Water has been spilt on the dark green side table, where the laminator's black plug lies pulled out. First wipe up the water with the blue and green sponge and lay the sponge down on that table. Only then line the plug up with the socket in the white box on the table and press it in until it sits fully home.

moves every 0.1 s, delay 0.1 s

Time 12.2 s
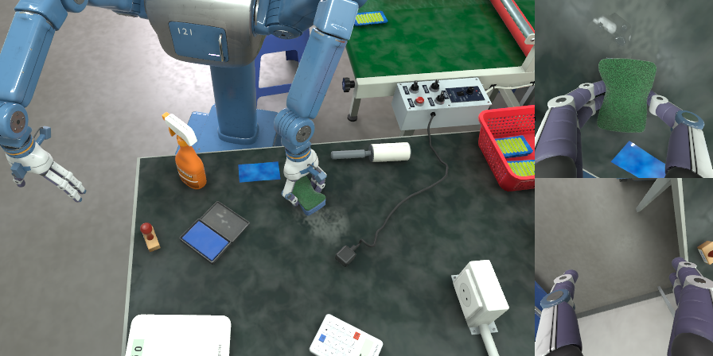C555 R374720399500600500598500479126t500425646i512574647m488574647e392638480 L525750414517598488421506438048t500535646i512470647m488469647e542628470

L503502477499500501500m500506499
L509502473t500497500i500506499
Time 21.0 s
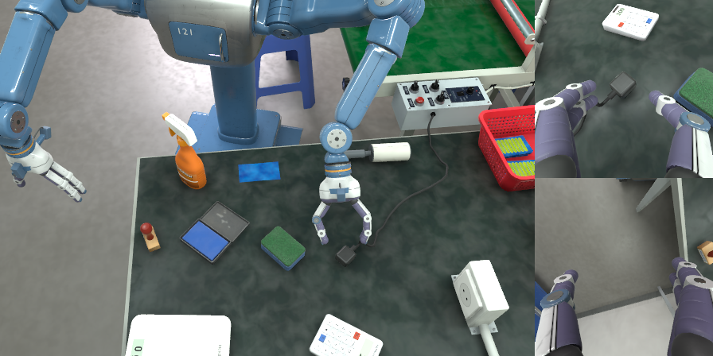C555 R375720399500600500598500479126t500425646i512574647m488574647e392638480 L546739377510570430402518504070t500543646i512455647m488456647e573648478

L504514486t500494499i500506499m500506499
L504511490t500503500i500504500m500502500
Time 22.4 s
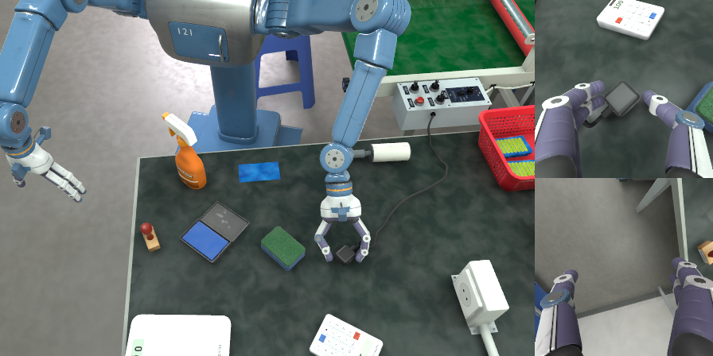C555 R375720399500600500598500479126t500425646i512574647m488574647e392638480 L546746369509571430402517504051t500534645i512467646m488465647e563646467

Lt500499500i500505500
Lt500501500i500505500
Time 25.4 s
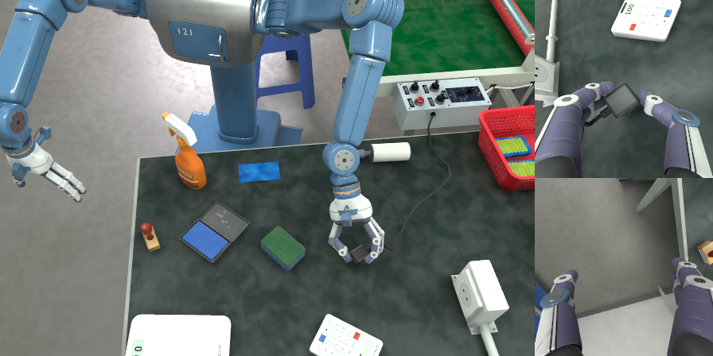C555 R375720399500600500598500479126t500425646i512574647m488574647e392638480 L555739365524573436409540513035t500526644i512479646m488468646e558642467

L521496493507503482500
L521497492508504482500
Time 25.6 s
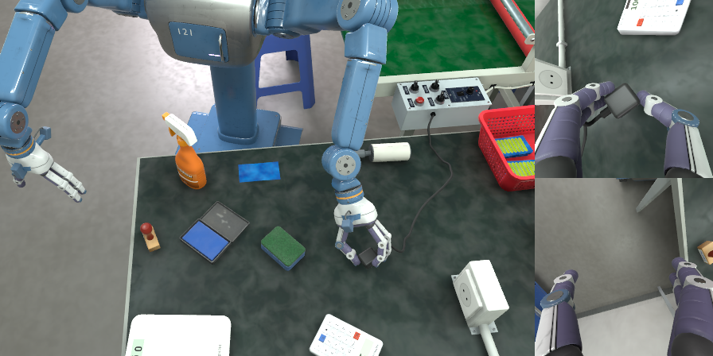C555 R375720399500600500598500479126t500425646i512574647m488574647e392638480 L559738362532573439416551517035t500526644i512479646m488468647e554642464

L520498492507504482500
L521498492507504482500
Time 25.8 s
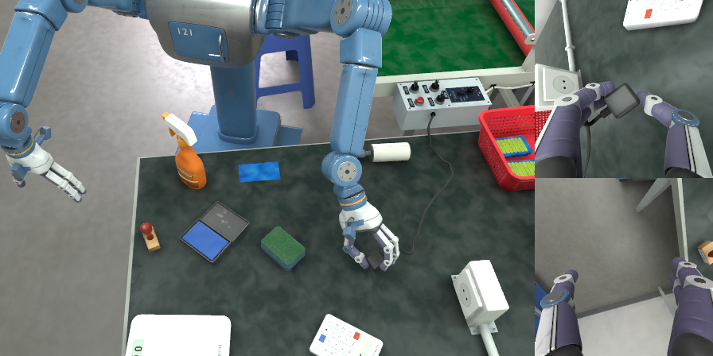C555 R375720399500600500598500479126t500425646i512574647m488574647e392638480 L563738360539572442423560523035t500526644i512479646m488468647e551643461

L521498493507503482500
L520498493507503482500
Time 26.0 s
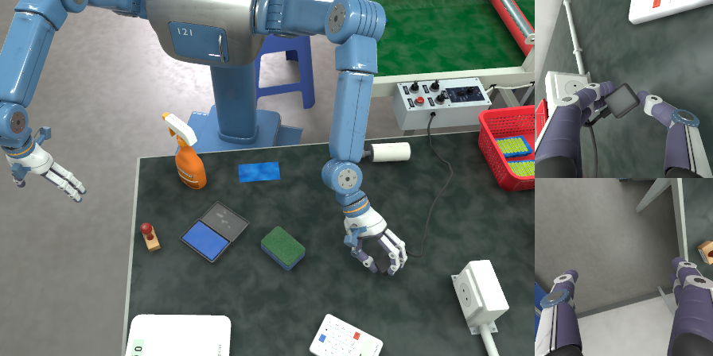C555 R375720399500600500598500479126t500425646i512574647m488574647e392638480 L568737357546569444432568528035t500526644i512479646m488468647e548645458

L520499493507504482500
L520500493507504482500
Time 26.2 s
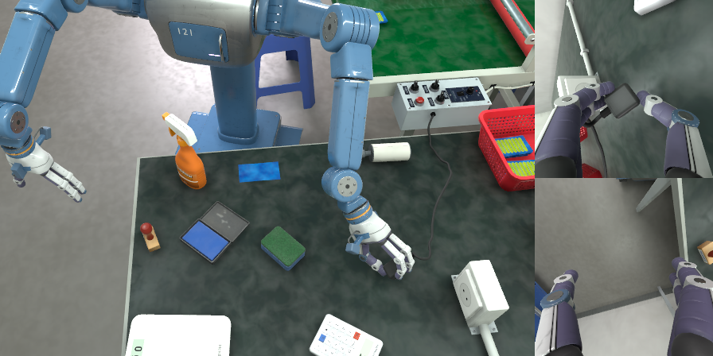C555 R375720399500600500598500479126t500425646i512574647m488574647e392638480 L572737355553566447442574533035t500526644i512479646m488468647e545647455

L521501493507504482500
L521501493506504482500
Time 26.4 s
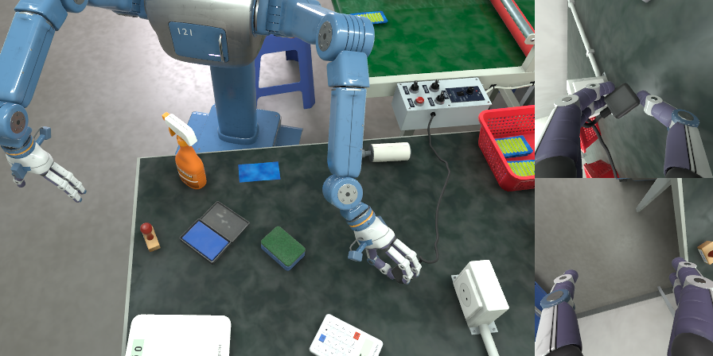C555 R375720399500600500598500479126t500425646i512574647m488574647e392638480 L576738353560561448453579539035t500526644i512480646m488468647e543650452

L521501493506504482500
L521501493507504482500
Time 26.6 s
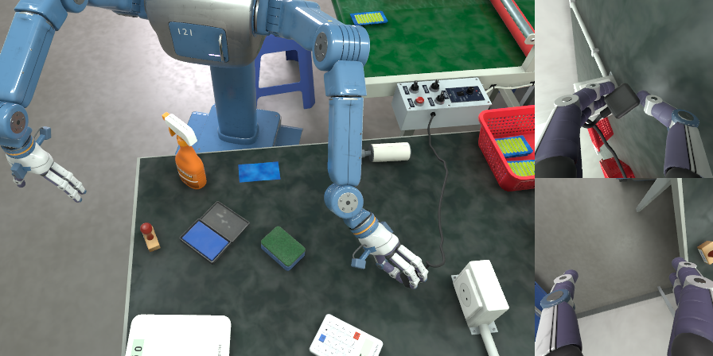C555 R375720399500600500598500479126t500425646i512574647m488574647e392638480 L580738350565556449464582544035t500526644i512480646m488468647e541654450

L520502494507504482500
L520502494507504481500
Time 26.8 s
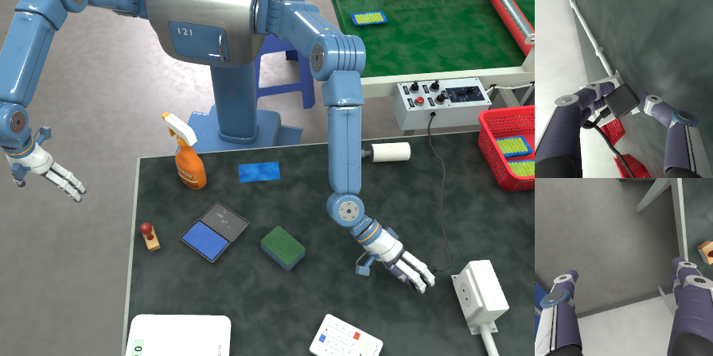C555 R375720399500600500598500479126t500425646i512574647m488574647e392638480 L584739348570550450476584549035t500526644i512480646m488468647e539659447

L521503494507504481500
L520503494506504483500
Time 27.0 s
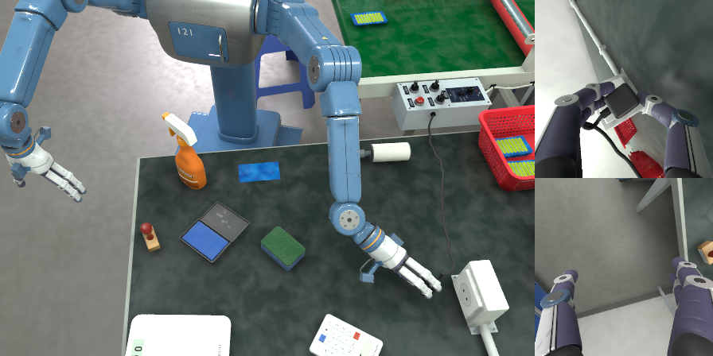C555 R375720399500600500598500479126t500425646i512574647m488574647e392638480 L588739346575543450489584554035t500527644i512480646m488468647e538665445

L517503496506503485500
L514501498505503486500
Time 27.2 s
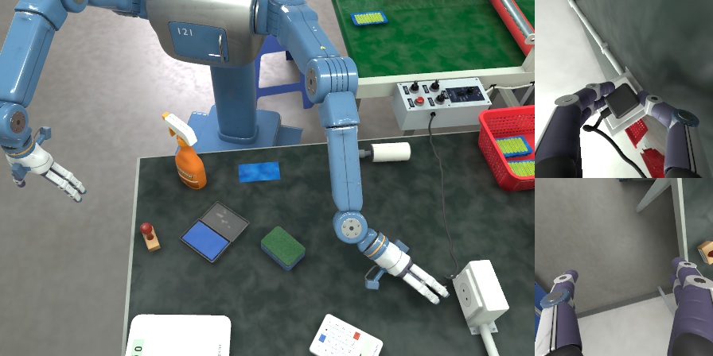C555 R375720399500600500598500479126t500425646i512574647m488574647e392638480 L592740343578536449500582557035t500527644i512480646m488469647e537671443

L510500501504502490500
L507499504503501494500
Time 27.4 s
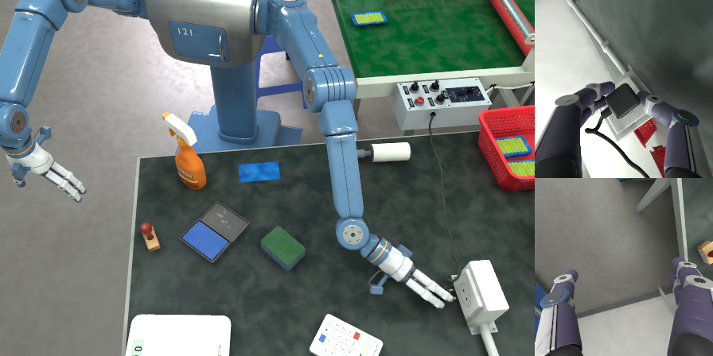C555 R375720399500600500598500479126t500425646i512574647m488574647e392638480 L595741342580530449508580560035t500527644i512480646m488469647e536677442

hold
L501497506501500498500
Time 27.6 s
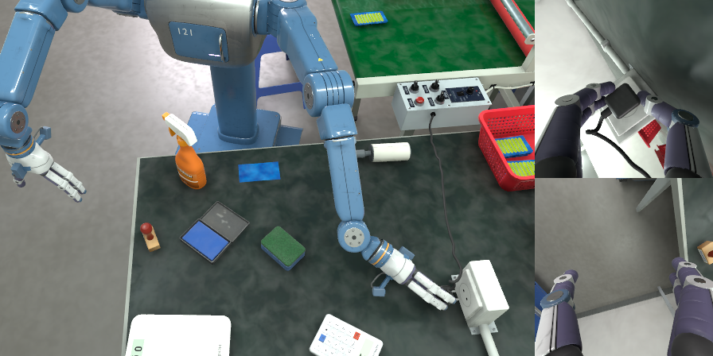C555 R375720399500600500598500479126t500425646i512574647m488574647e392638480 L596741341581529449511578561035t500527644i512480646m488469647e536680442

hold
L500497507
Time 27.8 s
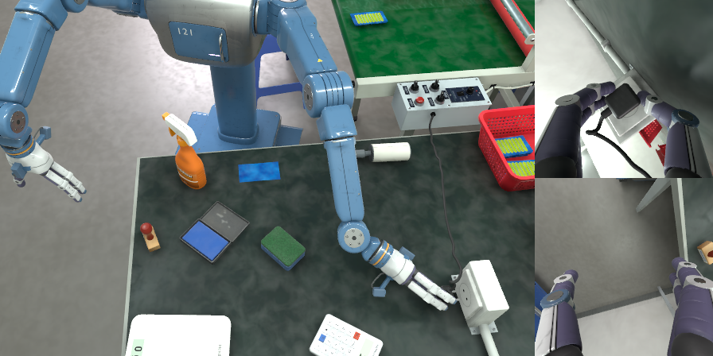C555 R375720399500600500598500479126t500425646i512574647m488574647e392638480 L596741341581528449512578561035t500527644i512481646m488469647e536680442

L500496508500500500500t500474490i500517494m500521494
hold
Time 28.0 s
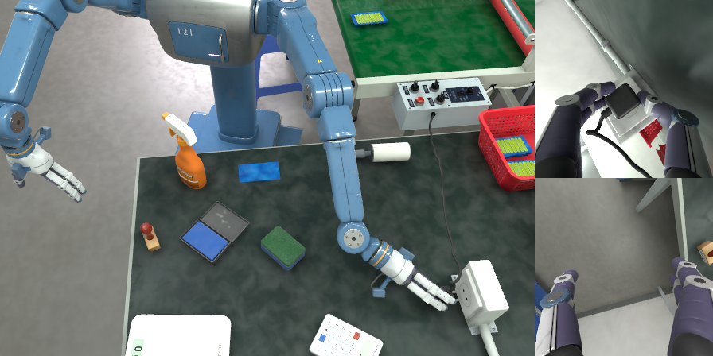C555 R375720399500600500598500479126t500425646i512574647m488574647e392638480 L596742341581528449512578561035t500527645i512481646m488469647e536681441

L502496507
L504496507501499499500
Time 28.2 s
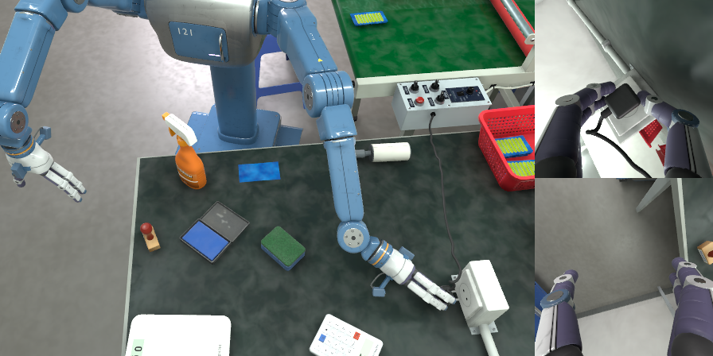C555 R375720399500600500598500479126t500425646i512574647m488574647e392638480 L596741341581528449512578561035t500527644i512481646m488469646e536680442

L505496507501498498500
L505495507501497498500
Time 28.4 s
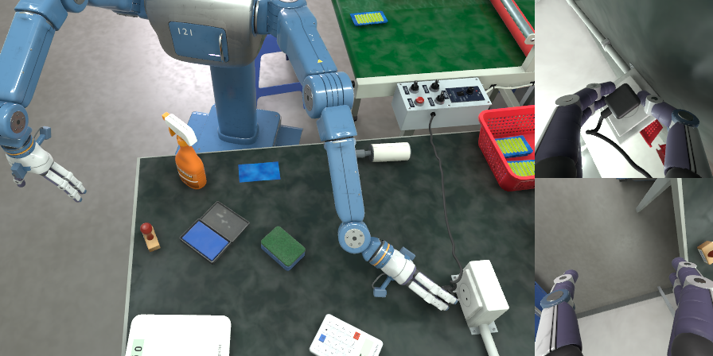C555 R375720399500600500598500479126t500425646i512574647m488574647e392638480 L597741341582527449512578561035t500527644i512481646m488469646e536681442

L505496508
L505496509501498499500
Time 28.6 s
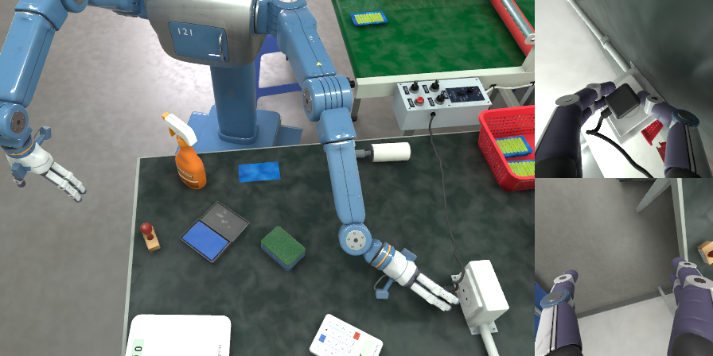C555 R375720399500600500598500479126t500425646i512574647m488574647e392638480 L598741341583527451512578562035t500527644i512481646m488469646e536683441

L506496509
L505496509
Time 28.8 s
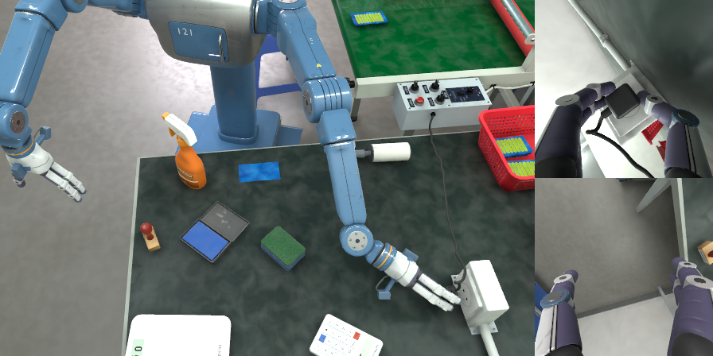C555 R375720399500600500598500479126t500425646i512574647m488574647e392638480 L599741341584526452512577562035t500527644i512481646m488469646e536684441

L505496510
L505495510
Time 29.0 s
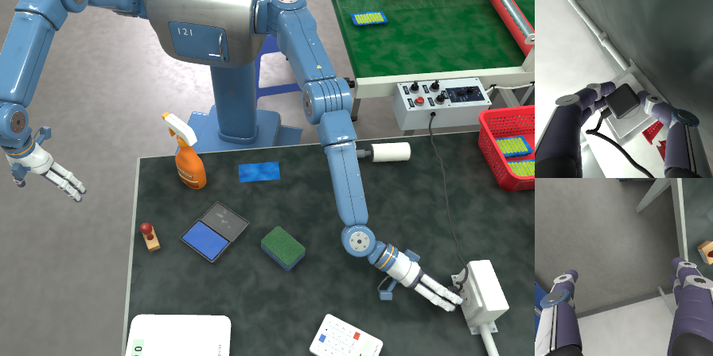C555 R375720399500600500598500479126t500425646i512574647m488574647e392638480 L600741341584526452512577562035t500527644i512481646m488469646e536685441

L506496511
L506496510
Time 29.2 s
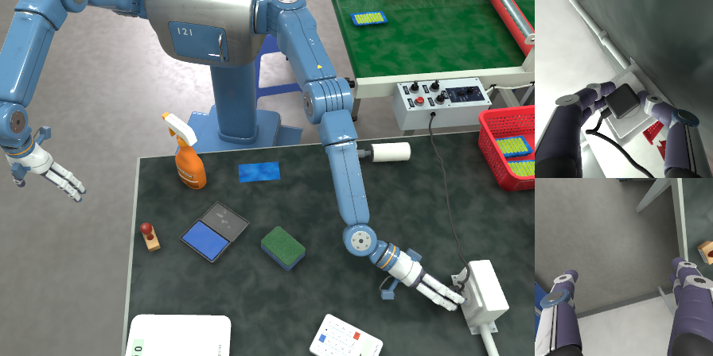C555 R375720399500600500598500479126t500425646i512574647m488574647e392638480 L601741341584526452512577562035t500527644i512481646m488469646e537686441

L506496510
L506496511
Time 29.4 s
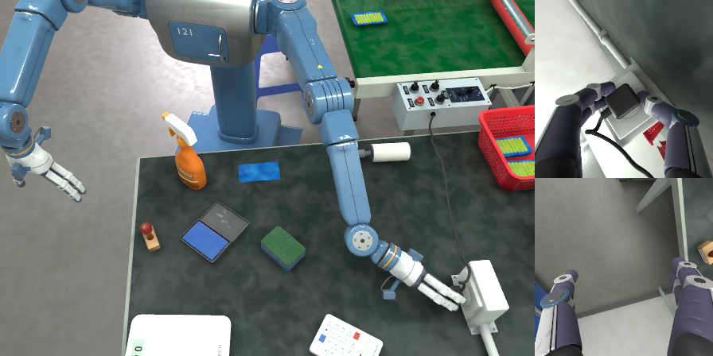C555 R375720399500600500598500479126t500425646i512574647m488574647e392638480 L602741341584526452512577562035t500527644i512481646m488469646e537686442

L505496511
hold
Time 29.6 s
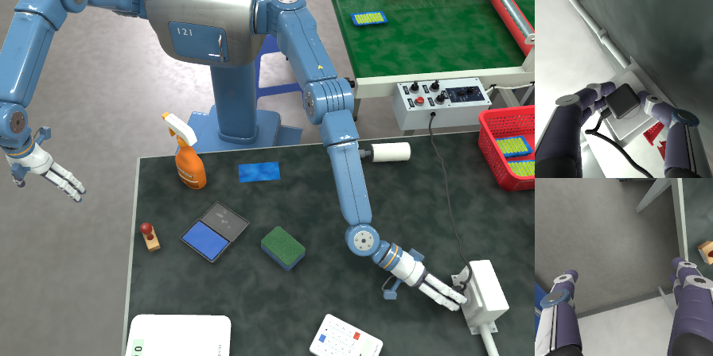C555 R374720399500600500598500479126t500425646i512574647m488574647e392638480 L602741341584526452512577562034t500527644i512481646m488469646e537686442

hold
hold
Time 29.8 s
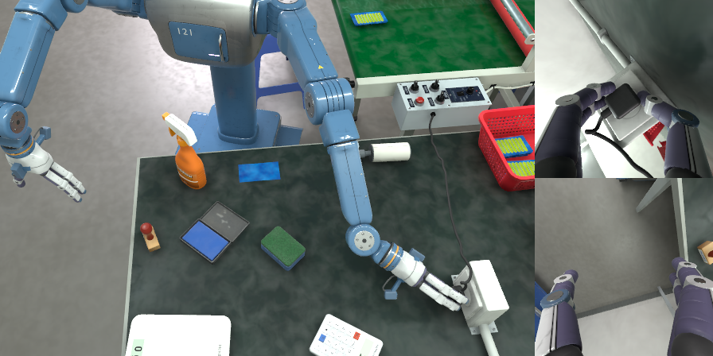C555 R375720399500600500598500479126t500425646i512574647m488574647e392638480 L603741341584526452512577562034t500527644i512481646m488469646e537686442

L504496511
L507496511
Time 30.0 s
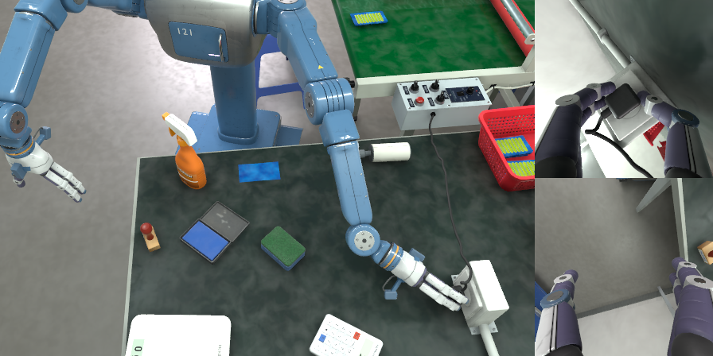C555 R375720399500600500598500479126t500425646i512574647m488574647e392638480 L603741341584526452512577562035t500527644i512481646m488469646e537686442

L509496511
L511496512
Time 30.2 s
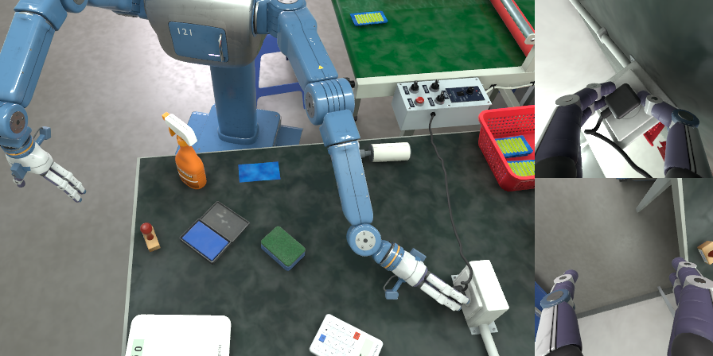C555 R374720399500600500598500479126t500425646i512574647m488574647e392638480 L603741341584526452512577562034t500527644i512481646m488469646e538686442

L512496512
L514496513
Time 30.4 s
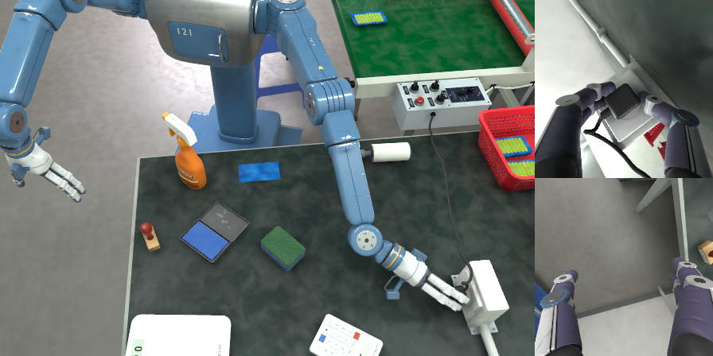C555 R374720399500600500598500479126t500425646i512574647m488574647e392638480 L604741341583526452512577562034t500527644i512481646m488469646e538687442

L516495513t500475491i500518494
L518495513500498500500
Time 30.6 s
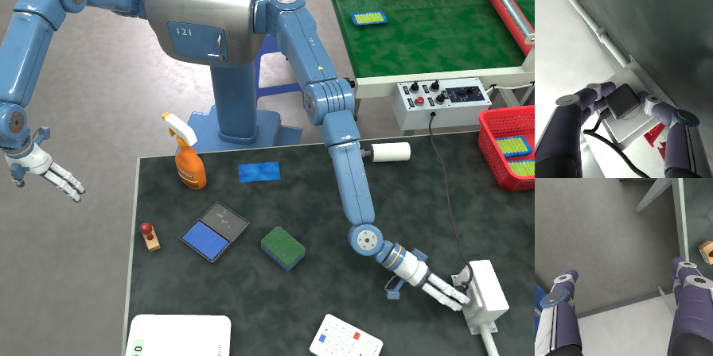C555 R374720399500600500598500479126t500425646i512574647m488574647e392638480 L604741341583526451512577562034t500526644i512481645m488469646e538687442

L519495514
L520496514
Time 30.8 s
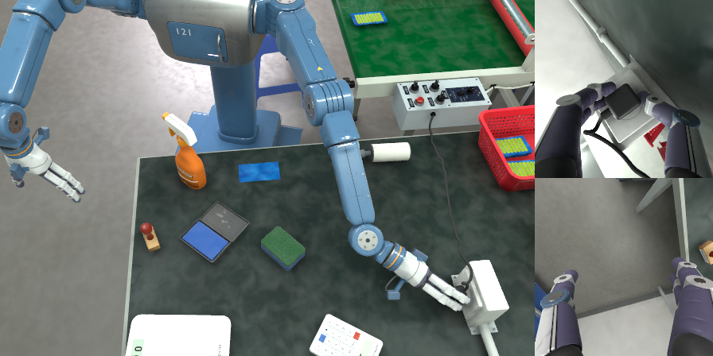C555 R374720399500600500598500479126t500425646i512574647m488574647e392638480 L604741341584527452511577562034t500527644i512482645m488469646e538688442

L520496514501499499500
hold
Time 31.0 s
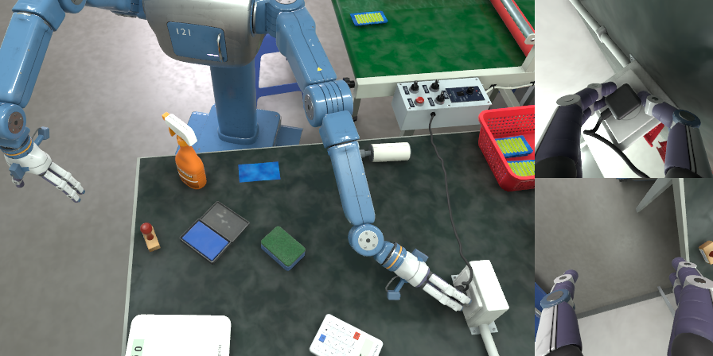C555 R374720399500600500598500479126t500425646i512574647m488574647e392638480 L604741341584527452510578562034t500527644i512482645m488470646e538688442

hold
L520496515
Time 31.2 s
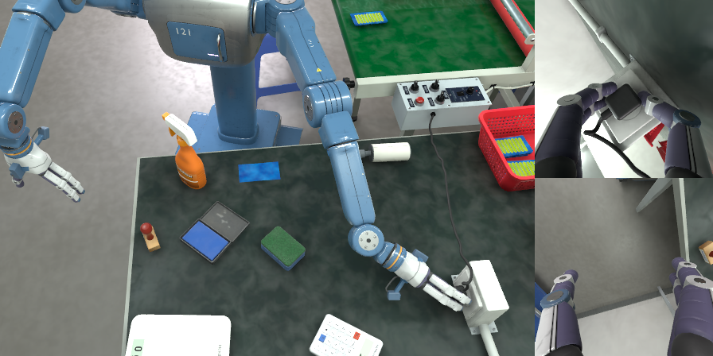C555 R374720399500600500598500479126t500425646i512574647m488574647e392638480 L604741340584527453510577563034t500527644i512483645m488470645e538689442

L520496516500499500500
L521496517500499502500
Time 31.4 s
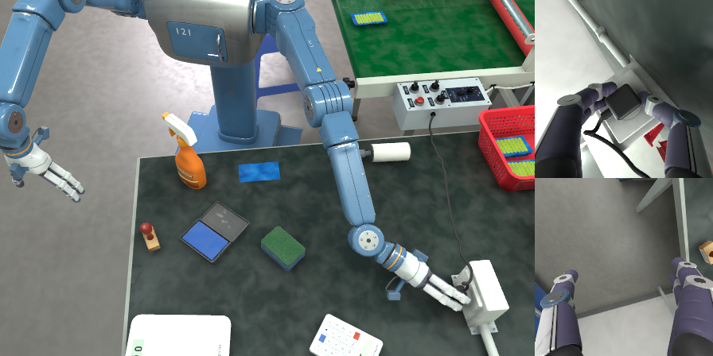C555 R374720399500600500598500479126t500425646i512574647m488574647e392638480 L604741340584528453510577563034t500527644i512483645m488470645e538689442

L521496518500498503500
L522496519500497504500
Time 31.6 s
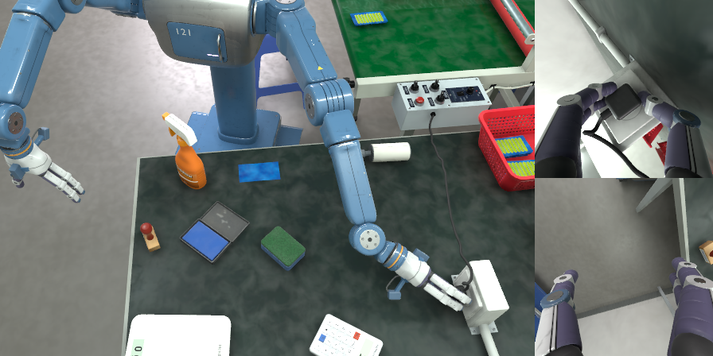C555 R374720399500600501598500479126t500425646i512574647m488574647e392638480 L604741341583530453508578562033t500527644i512483645m488470645e538687442

L522496520500497504500
L521496520500497504500
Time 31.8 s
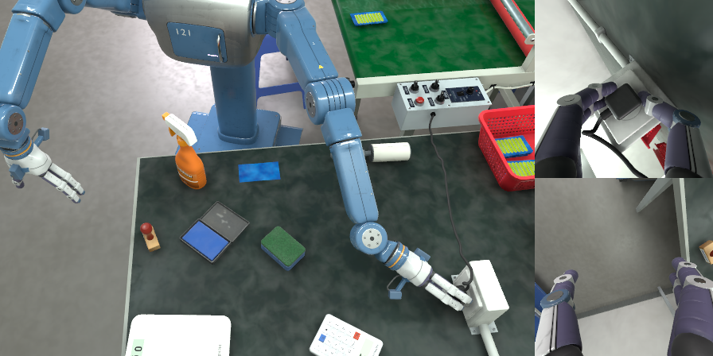C555 R374721399500600501598500479126t500425646i512574647m488574647e392638480 L605741341582532453505578562034t500527644i512483645m488470645e539686442

hold
L522497520
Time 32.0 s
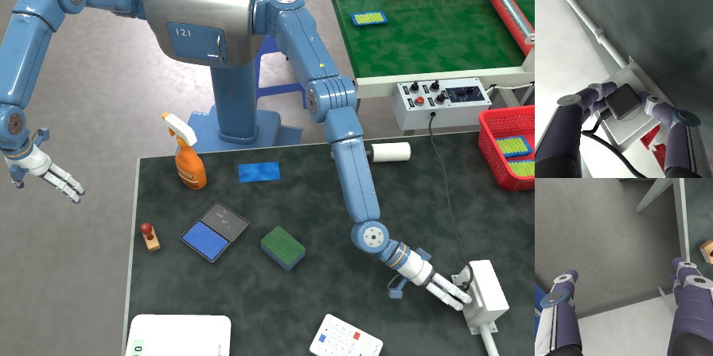C555 R374721399500600501598500479126t500425646i512574647m488574647e392638480 L605741341582533453504578562034t500527644i512483645m488469644e540684442

hold
L523497521
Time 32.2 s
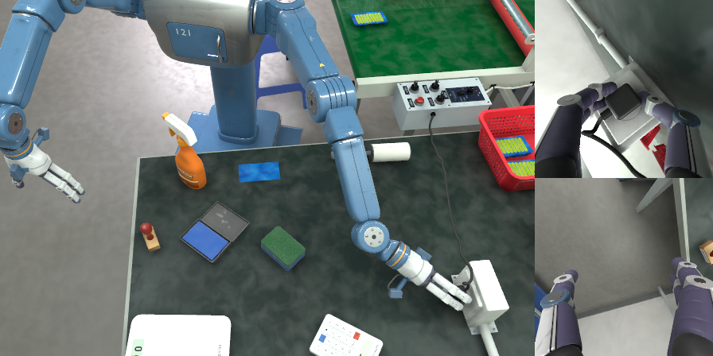C555 R374721399500600501598500479126t500425646i512574647m488574647e392638480 L605741341582533453505578562034t500527644i512483645m488470644e540685442

hold
hold
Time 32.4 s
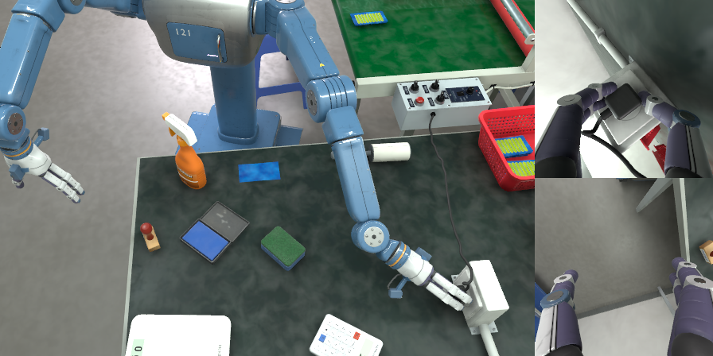C555 R374721399500600501598500479126t500425646i512574647m488574647e392638480 L605741341581533452505578562034t500527644i512483645m488469644e540684442

L520497519t500480494i500512496m500515498
L517497518t500493499i500504499m500505500
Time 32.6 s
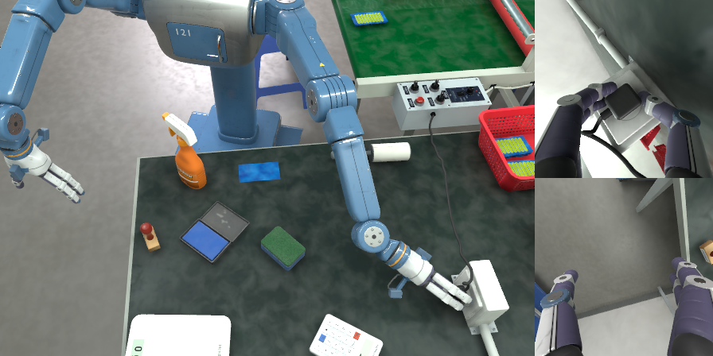C555 R374721399500600501598500479126t500425646i512574647m488574647e392638480 L605741341581533452505578562034t500527644i512483645m488469644e540684442

L512496516t500501500i500499500m500499500
L506496513t500503500i500497500m500497500
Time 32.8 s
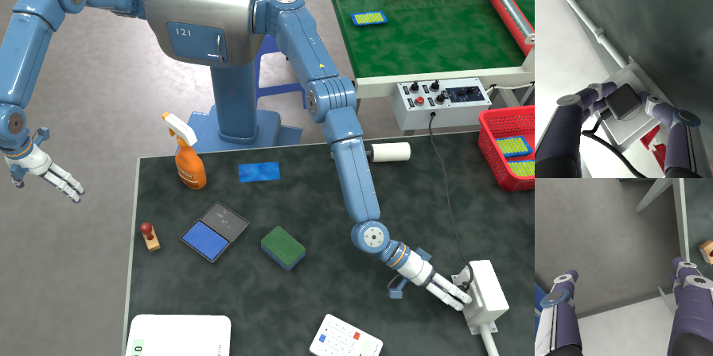C555 R374720399500600501598500479126t500425646i512574647m488574647e392638480 L605741341582533453504578562034t500528644i512482645m488469644e539685442

L503496512t500505500i500495500m500495501
L500496512500498501500t500510501i500481500m500489502
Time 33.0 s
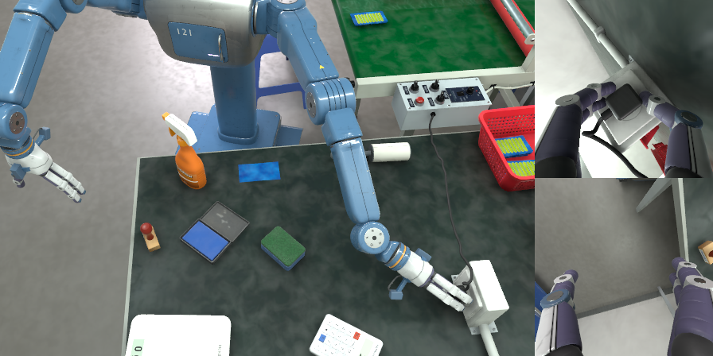C555 R374720399500600500598500479126t500425646i512574647m488574647e392638480 L605741340582534454503578563038t500530644i512481645m488469643e539686442

L499496512t500511501i500483501m500486503
L498496513t500510502i500488501m500485503
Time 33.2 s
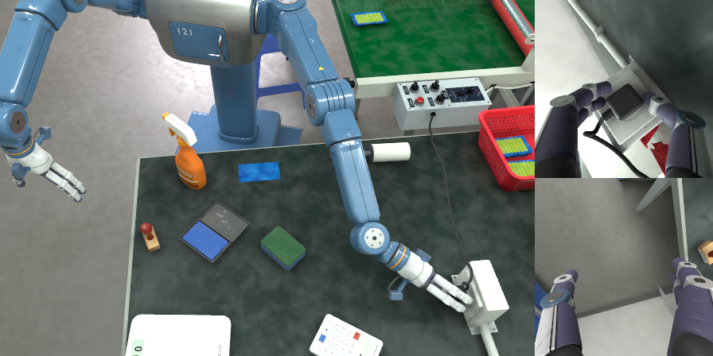C555 R375720399500600500598500479126t500425646i512574647m488574647e392638480 L605741340583534455502578563050t500536644i512471646m488465644e538687442

L493495514t500502501m500489502
L487494514499500500500t500498500m500498501
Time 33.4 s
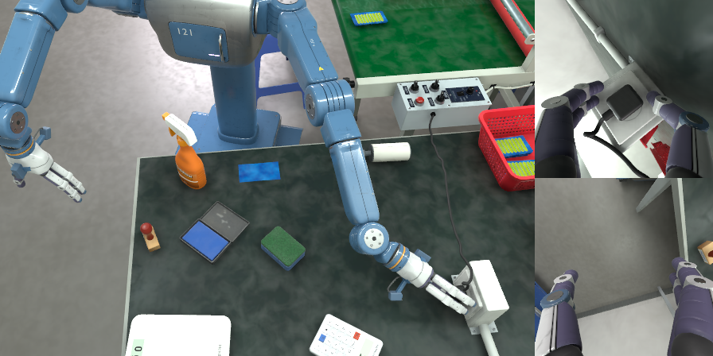C555 R375720399500600500598500479126t500425646i512574647m488574647e392638480 L604741340583534455502578563065t500542645i512464646m488455647e538687442

L483491512499501500500t500496500m500507500
L484489509499502500500m500510500
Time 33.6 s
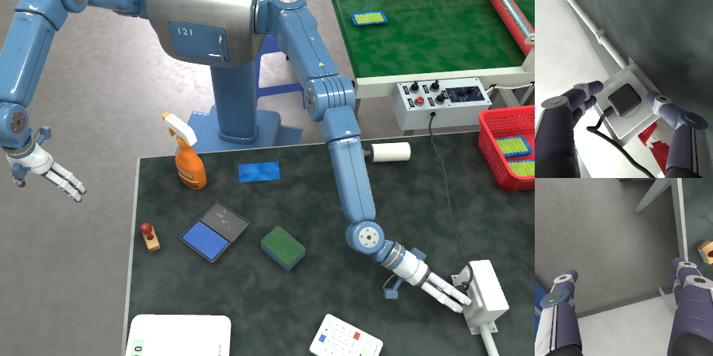C555 R375720399500600500598500479126t500425646i512574647m488574647e392638480 L601740341582534455502578562064t500540645i512464647m488453647e537683442

L489486503500503500500
L495484499500504500500
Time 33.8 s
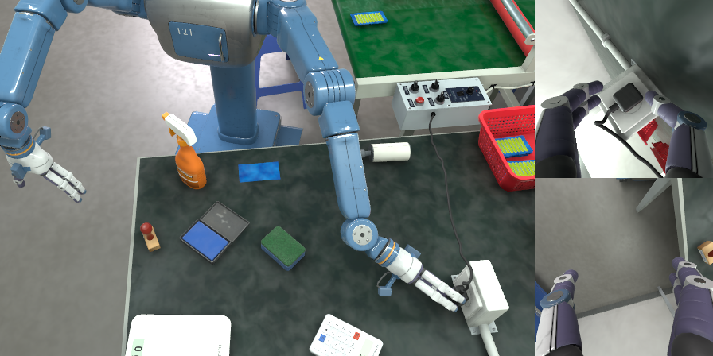C555 R375720399500600500598500479126t500425646i512574647m488574647e392638480 L598738341581534453503579562059t500538645i512464647m488460647e537679442

L499484497500504500500
L501486499500504500500
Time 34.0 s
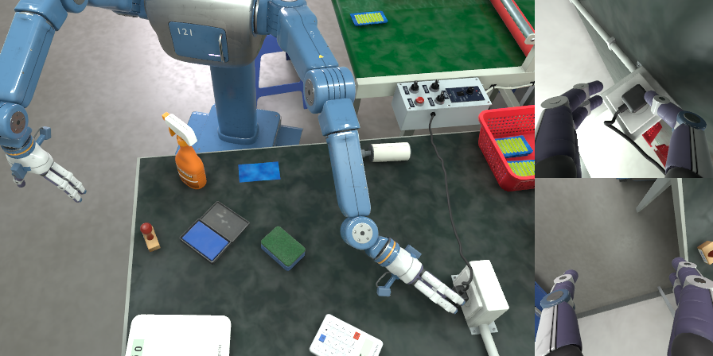C555 R375720399500600500598500479126t500425646i512574647m488574647e392638480 L597735338580534450505579562058t500538646i512464647m488462647e537677442

L503490503
L503494508
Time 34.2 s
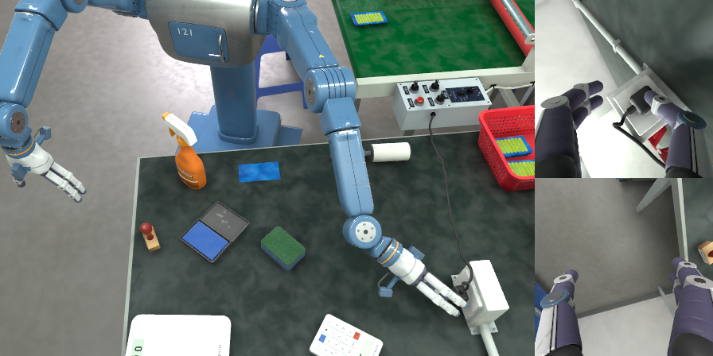C555 R375720399500600500598500479126t500425646i512574647m488574647e392638480 L597733336578534448507578562058t500538646i512464647m488462647e537677442

L503497510
hold
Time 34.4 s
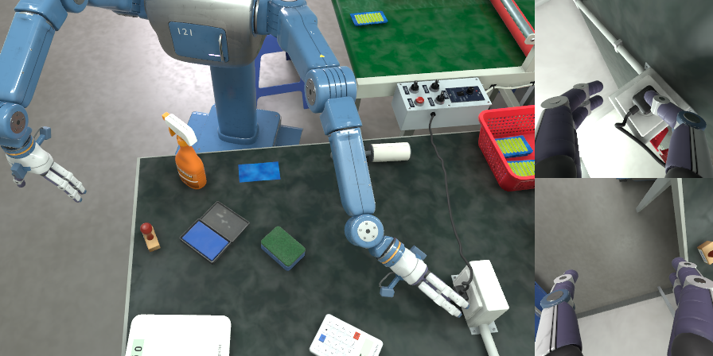C555 R375720399500600500598500479126t500425646i512574647m488574647e392638480 L598732336578534448507578562058t500538646i512464647m488462647e537677442

hold
hold
